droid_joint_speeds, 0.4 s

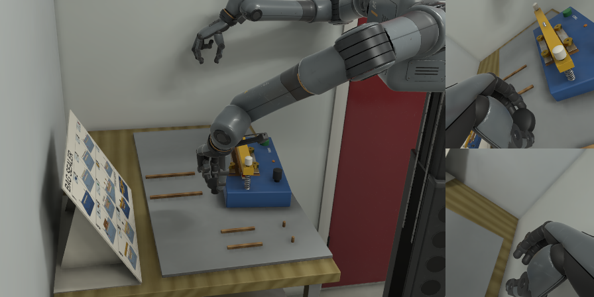R joints 4 70 -7 115 52 -63 31, 560 -401 282, 0 0 -100, 100 -1 0, 34, tips 16 22 124, 26 72 125, 6 72 125, -13 40 67. L joints 76 67 -103 102 115 -22 -41, 546 181 140, 0 1 -100, -38 93 1, 33, tips 17 -21 124, 26 -70 125, 6 -70 124, -14 -42 56. Torso joints 852. Base. Camera 591 1430 840, -4 -90 -44, -100 3 3

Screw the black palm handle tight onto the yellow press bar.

[0.00, 0.01, 0.01, 0.00, 0.01, -0.01, 0.00, 0.64, 0.000, 0.000, 0.000, 0.000, 0.000, 0.000, 0.000, 0.000, 0.000, 0.000, 0.000, 0.000, 0.26, -0.26, -0.05, 0.22, -0.17, -0.08, 0.18, 0.81, 0.000, 0.000, 0.000, 0.000, 0.000, 0.000, 0.000, 0.000, 0.000, 0.000, 0.000, 0.000, -0.006, 0.000, 0.000, 0.000]
